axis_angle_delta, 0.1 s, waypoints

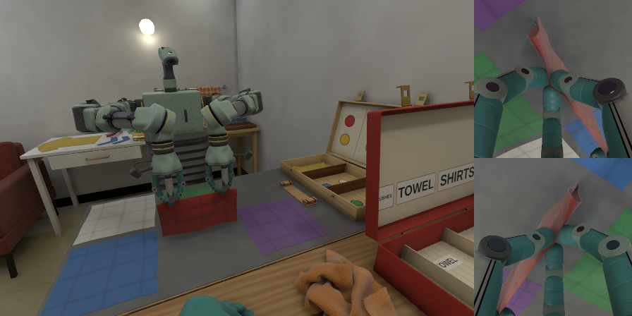R 624 -87 149, 10 0 -99, -99 0 -10, 6, tips 0 -7 146, 10 7 147, -11 8 147. L 625 74 149, 10 0 -100, 100 -1 10, 5, tips 0 6 146, 10 -7 147, -10 -7 147. Base. Camera 1228 -94 484, -88 32 -34, 36 93 -3

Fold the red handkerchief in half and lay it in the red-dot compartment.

right position: 0.0 0.0 0.2; gripper: 0.2; thumb: 0.0 0.4 -0.2; index: 0.0 -0.2 0.0; middle: 0.1 -0.2 0.0
left position: -0.2 0.1 0.1; rotation: 0.47 0.88 0.03 0.8; gripper: 0.2; thumb: 0.0 -0.4 -0.2; index: 0.0 0.1 0.0; middle: 0.0 0.2 0.0
base: 0.0 0.0 0.0
